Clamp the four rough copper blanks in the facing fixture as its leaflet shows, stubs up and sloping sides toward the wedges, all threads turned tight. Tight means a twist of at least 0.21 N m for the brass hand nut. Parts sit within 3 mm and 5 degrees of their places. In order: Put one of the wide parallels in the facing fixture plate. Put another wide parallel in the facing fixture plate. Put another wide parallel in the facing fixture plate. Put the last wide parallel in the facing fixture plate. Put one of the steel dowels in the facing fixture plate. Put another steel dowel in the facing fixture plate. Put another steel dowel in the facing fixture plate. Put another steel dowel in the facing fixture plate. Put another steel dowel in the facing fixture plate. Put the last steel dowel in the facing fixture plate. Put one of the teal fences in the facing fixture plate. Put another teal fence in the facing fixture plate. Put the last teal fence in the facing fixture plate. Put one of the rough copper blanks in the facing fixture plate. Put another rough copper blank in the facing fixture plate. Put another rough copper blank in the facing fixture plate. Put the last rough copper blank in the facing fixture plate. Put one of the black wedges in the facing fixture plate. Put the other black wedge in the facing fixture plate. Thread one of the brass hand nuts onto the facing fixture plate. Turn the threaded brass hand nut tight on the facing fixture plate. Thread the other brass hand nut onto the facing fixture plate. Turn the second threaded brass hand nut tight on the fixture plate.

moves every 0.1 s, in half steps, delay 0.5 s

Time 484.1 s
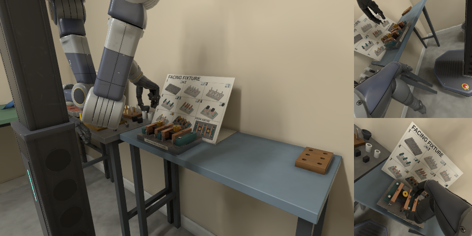C517 R467555474500600500569500572041t515519624i524575625m506574626r490541566l479539560e454533382 L380592474500600500400500499096t515512623i521394624m504394625r487393622l472396602e419535444

done
